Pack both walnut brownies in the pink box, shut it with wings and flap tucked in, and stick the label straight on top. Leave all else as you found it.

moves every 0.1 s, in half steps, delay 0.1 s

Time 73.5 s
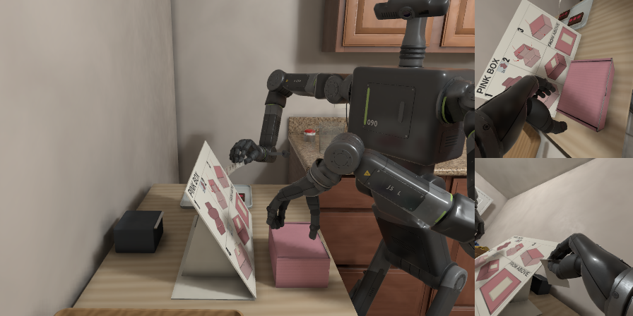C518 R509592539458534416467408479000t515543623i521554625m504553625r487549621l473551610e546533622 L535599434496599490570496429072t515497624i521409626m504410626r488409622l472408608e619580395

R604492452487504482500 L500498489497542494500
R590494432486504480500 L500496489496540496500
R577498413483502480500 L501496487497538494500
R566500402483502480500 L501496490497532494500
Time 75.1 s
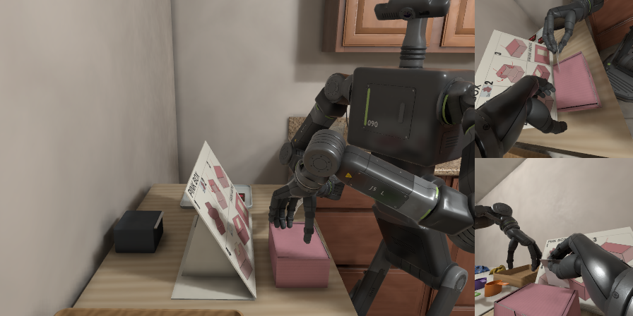C518 R543595463462526411436424505000t515543623i521554625m504553625r487549621l473551610e557602580 L535599430497599488536490407072t515497624i521409626m504410626r488409622l472408608e611574395

R501504459t501509497e504516459
R500502477e501508476
hold
hold
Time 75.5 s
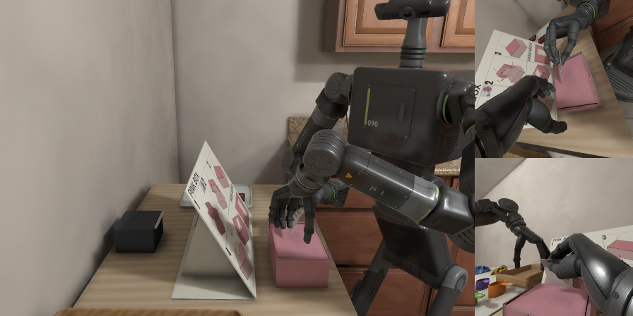C518 R543596457462526411436424505000t515542623i521554625m504552625r487549621l473551610e557604574 L535599430497599488536490407072t515497624i521409626m504410626r488409622l472408608e611574395

R501498501
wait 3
R500500503
L499498501
hold
hold
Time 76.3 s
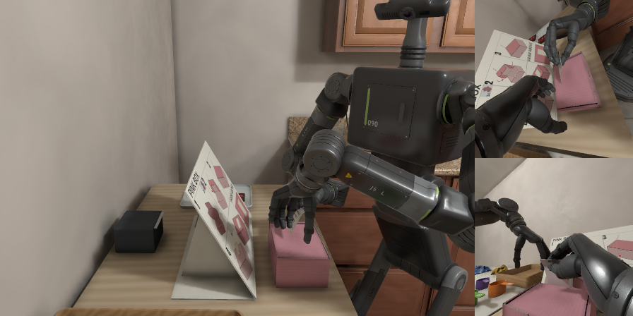C518 R543596457462526411436423505000t515542623i521554625m504552625r487549621l473551610e557604574 L535599430497599488536490407072t515497624i521409626m504410626r488409622l472408608e611574395

L501498501
hold
R499498501
R497500503501502501500
R496502501501502504500
R493508501503504508500
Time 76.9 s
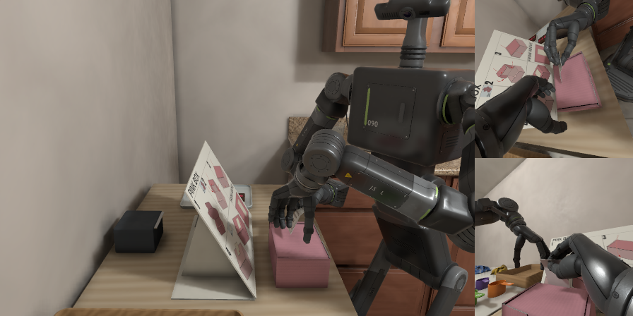C518 R542596457461526412436423505000t515542623i521554625m504552625r487549621l473551610e557604574 L535599431497599488536490407072t515497624i521409626m504410626r488409622l472408608e611574395

R490510501504504513500
R487514501506504514500 L500498503
R487514501506504514500 L501500504500496500500
R492514503504504510500 L503504511499492501500
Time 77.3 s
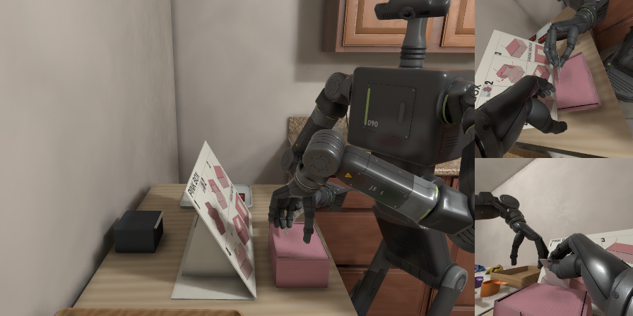C518 R540598457457526413442419505000t515542623i521554625m504552625r487549621l473551610e557604574 L535599431497599488536490407072t515497624i521409626m504410626r488409622l472408608e611574395

R497514503503502506500 L506510517497486503500
R506514503m500494497 L507512521499482504500
R513514501 L507512524499480504500
R514514500 L507514524500484503500
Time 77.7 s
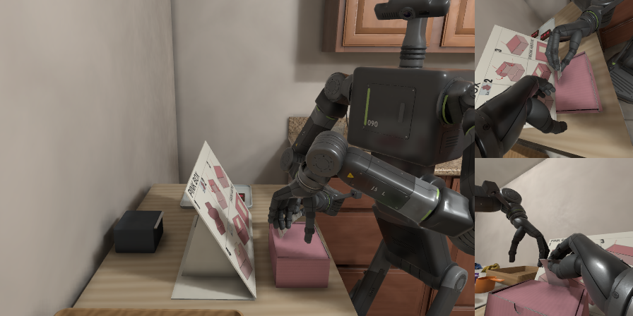C518 R540602458455525414446416503000t515542624i521554625m504552624r487549621l473551610e557604574 L535601434496599487546490412072t515497624i521409626m504410626r488409622l472408608e614577396

R514514500 L504514527500488503500
R511516500 L503514528499492501500
R510516501 L502512530
R507516501 L502512530
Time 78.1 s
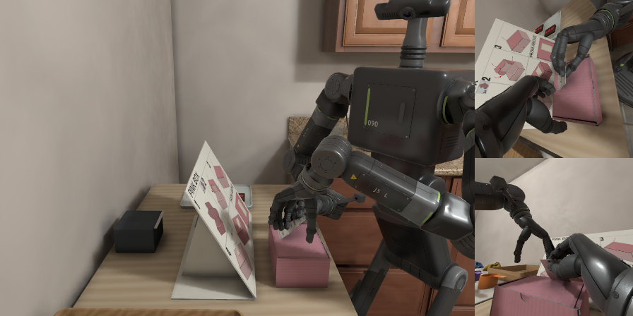C518 R542604458455525415446416504000t515542624i521554625m503552624r487549621l473551610e558605573 L536603438496599486552490415072t515497624i521409626m504410626r488409622l472408608e615579397

R504512501 L502514530
R503506500 L502514527
R501502501 L502514524
L501510518
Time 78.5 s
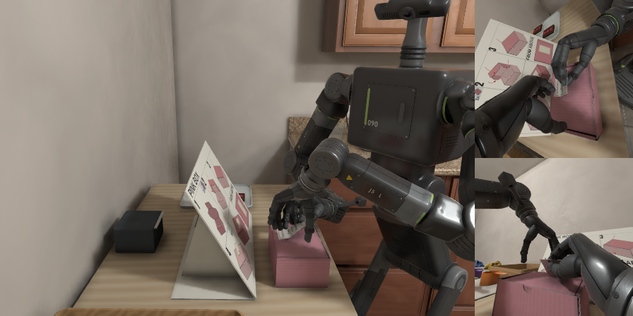C518 R543607458455525414446416504000t515542624i521554625m503552624r487549621l473551610e559605573 L536607444496599485553490416072t515497624i521409626m504410626r488409622l472408608e614582400

L501506513
L501502507
hold
hold
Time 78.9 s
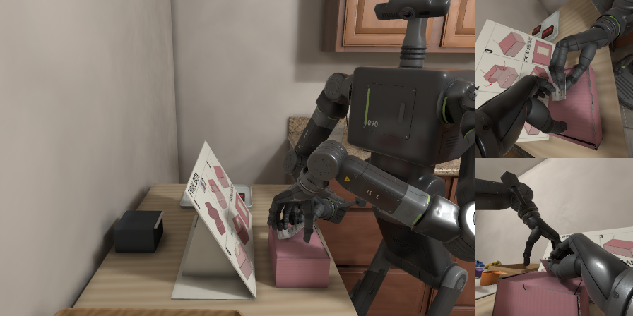C518 R543607458455525414446416503000t515542624i521554625m503552624r487549621l473551610e559605573 L536608447496599485553490416072t515497624i521409626m504410626r488409622l472408608e614583400

hold
R500498500500500497500 L501500501501498499500
R500498500500500494500 L500500503503496497500
R501500499500500492500 L500500503503494494500
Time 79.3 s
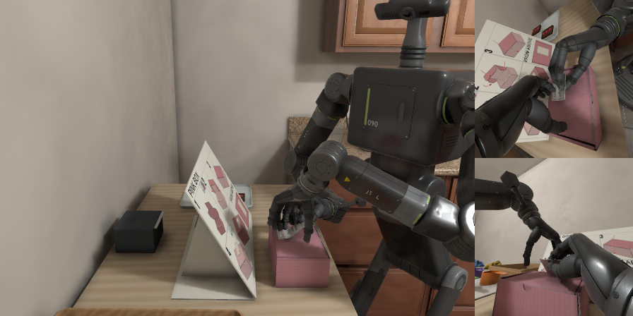C518 R543607458455526415445416503000t515542624i521554625m503552624r487549621l473551610e559605573 L537608447497599486553490416072t515497624i521409626m504410626r488409622l472408608e614583400

R501498499499500490500 L500502503503492494500
R500498497499500490500 L500506503503492494500
R500498497499500493500 L501512501
L500516500501498499500
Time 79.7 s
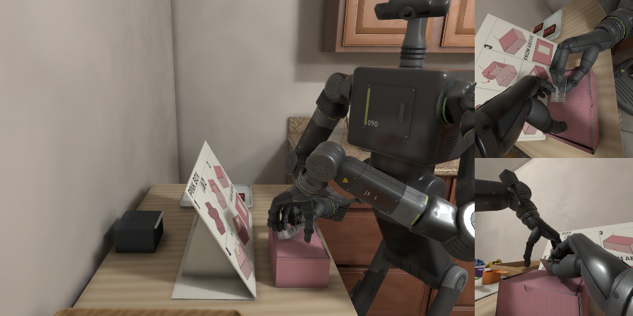C518 R543607458457528414440420504000t515542624i521554625m503552624r487549621l473551610e560606573 L537609447501599488557490418072t515497624i521409626m504410626r488409622l472408608e613583401

Rt501507498i500495498m501496498 L500516500
R501498501t500502499i500498499m500499499 L500512500
R501496501t500499500i500501500m500501500r500501500l500501500 L503510500i500500499
Ri500502500m500502500l500502500 Li500500499
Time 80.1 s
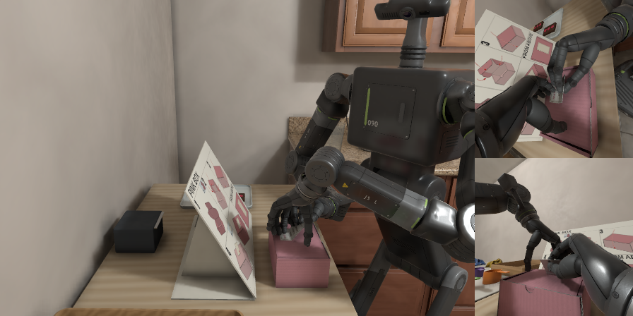C518 R543607457457528414439421504000t515541624i521554625m504552624r487549621l473551610e560606573 L537612448501599489557490418072t515497624i521410626m504410626r488409622l472408608e614584402

R500496500t501499500i500503500m500503500r500502500l500503500 L501508499
Rt501498499i500503500m500503500r500503500l500503500
Rt501495499i500505500m500507500r500508500l500506500
Rt501494500m500506501r500510501l500507500 Lm500499500
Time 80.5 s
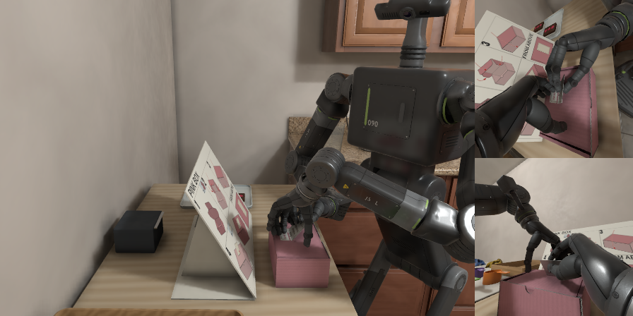C518 R543607457457528414439421504003t514537624i521557625m504555624r487552621l473554610e560606573 L536612448500599489557491418072t515497624i521410625m504410625r488409622l472408608e615585402

Rt501494501i500503501m500505501
Rt501495501l500506500
Li499500501
Rr500501500
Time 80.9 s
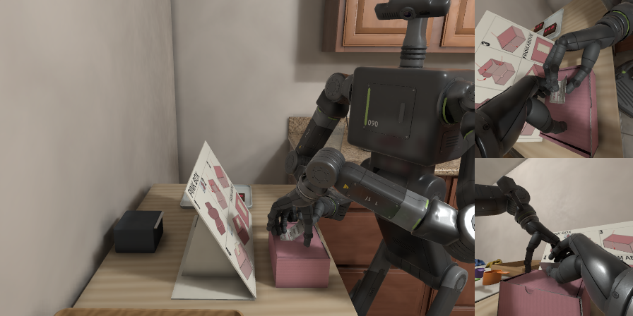C518 R543607458457528414439421504014t515532624i521561626m504561625r487561622l473561610e560606573 L537612448500599489557491418072t515497624i521410625m504410625r488409622l472408608e615585402

hold
R501500499i500501499r500501500
R506498500 Li500499500
R508498500i500501500
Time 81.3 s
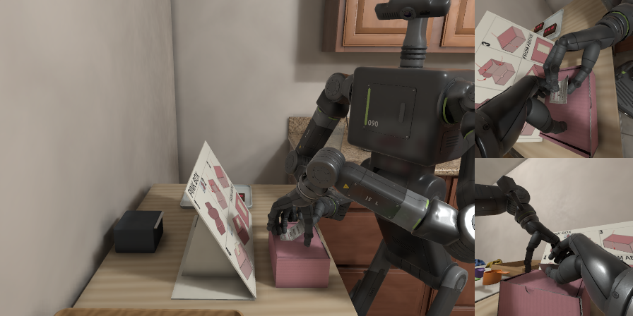C518 R543607458457528414439421504016t515530624i521561625m504561625r487562622l473564610e560606573 L537612448501599490557491418072t515497624i520410626m504409625r488409622l472408608e615585402

R511496500
Rt503502500 Li500499500
hold
R506496500t505503500
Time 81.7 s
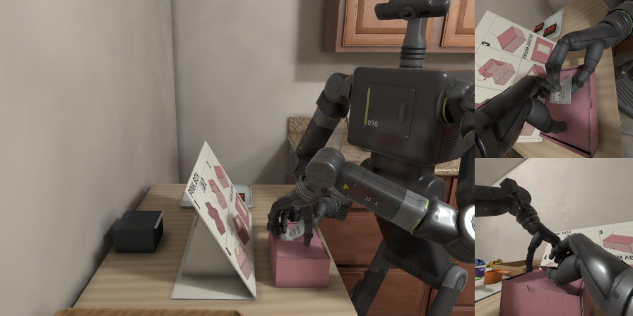C518 R544607457457528414439420504018t512529625i521562625m504561625r487562622l473564610e561606573 L536612448501599490557491418072t515497624i521410626m504409625r488409622l472408608e615585402

R507496501t505503500
R508496500t505504500
Rt506504499
Li500498500
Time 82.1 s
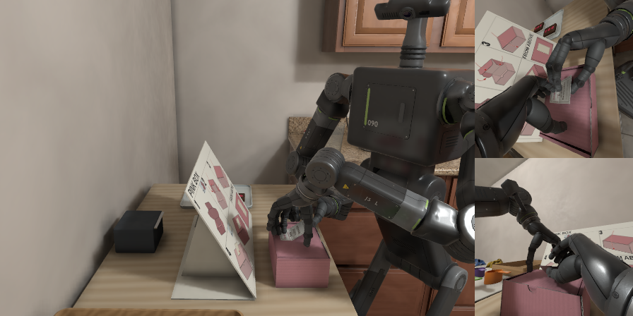C518 R545607458457528415440420504016t513531625i521562625m504561625r487562622l473564610e562606573 L536612448501599490557491418072t515497624i521410626m504409625r488409622l472408608e615585402

R508496500t505502499
Rt503501500
hold
R507496501t501501500
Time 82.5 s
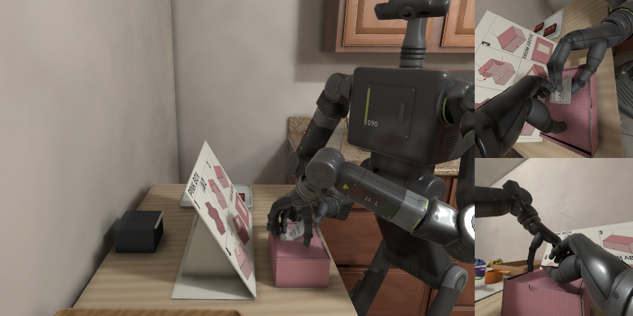C518 R546607457457528414439420504015t514531624i521562625m504561625r487562622l473564610e562607573 L536612448501599490557491418072t515497624i521410626m504409625r488409622l472408608e615584402

Rt499500500
R504498501
R504498501
R506498500
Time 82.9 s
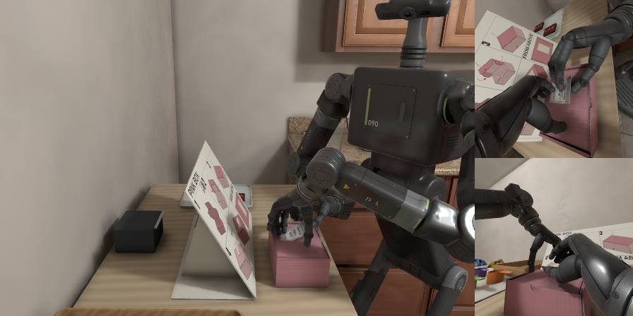C518 R547606458457528414439421504014t515532624i521562625m504561625r487562622l473564610e563607573 L537612448501599490557491418072t515497624i521409625m504409625r488409622l472408608e615584402

hold
hold
hold
R517498500507494501500
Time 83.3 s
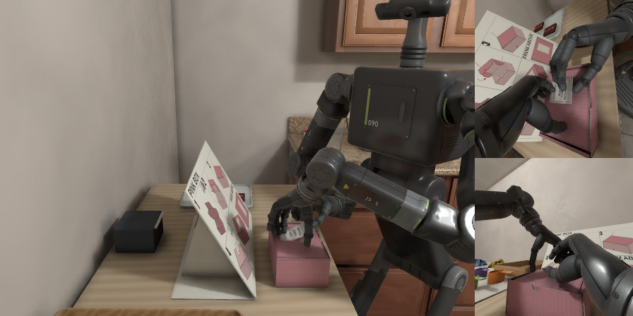C518 R548606458457528414439421504014t515532624i521562625m504561625r487562622l473564610e563607573 L537612448501599490557491418072t515497624i521409625m504409625r488409622l472408608e615585402

R540494500514490506500
R564494501524484510500
R575496501530482513500
R566514496531480514500
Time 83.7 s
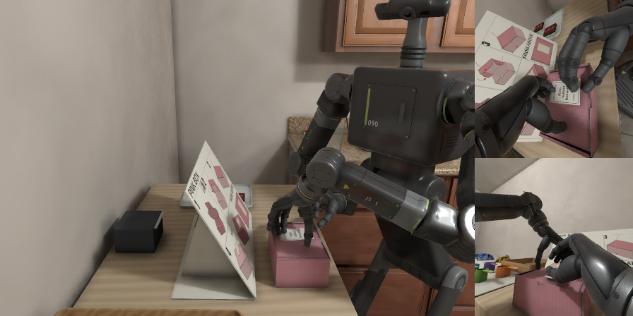C518 R555606458461534415442419494014t515532624i521562625m504561625r487562622l473564610e564607575 L537612448501599490557491418072t515497624i521410625m504409625r488409622l472408608e615584402

R549532490531480514500e490496504
R534550486533478513500
R524556484533478513500
R511556489524484510500 L504508499i500500499
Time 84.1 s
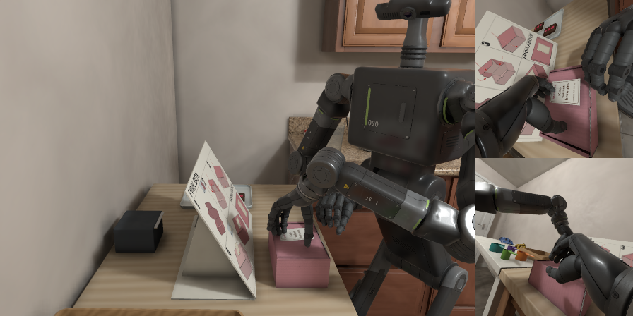C518 R567613456469552420454418465014t515532624i521562625m504561625r487562622l473564610e563606576 L537612448501599490557491418072t515497624i521409625m504409625r488409622l472408608e615585402

R501550493516490507500 L510506499
R494540497508494503500 L518506499
R493528499 L530504498m500501501
R494516500 L541504498i500500501
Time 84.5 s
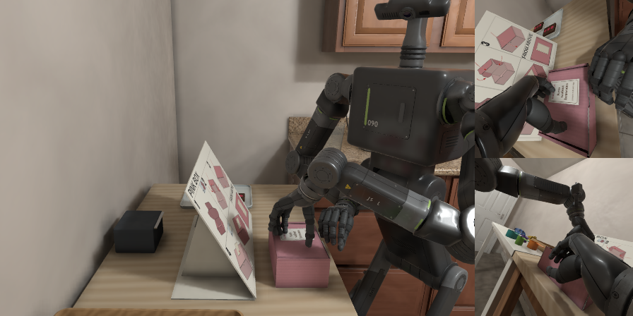C518 R567622455472558424460420454014t515532624i521562625m504561625r487562622l473564610e562606576 L538612447500599489557491419073t515497624i521409624m504408625r488409622l472408608e616585401

L547504498m501502501
L548504500i500501501
Rl499500500 L548504500i501503501
Rl498501499 L541502498
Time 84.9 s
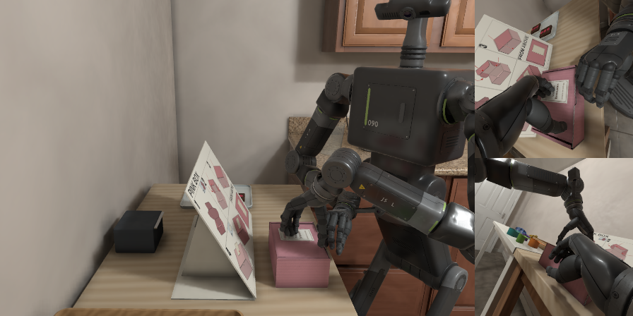C518 R567624455472558424460421454014t515532624i521562625m504561625r487562622l474564610e561605576 L547612447500599489557491419073t515497624i520408625m504410626r488409622l472408608e624586398

L531498500i501503500m500499500
L508488503
L482478507
L443480517i500499500
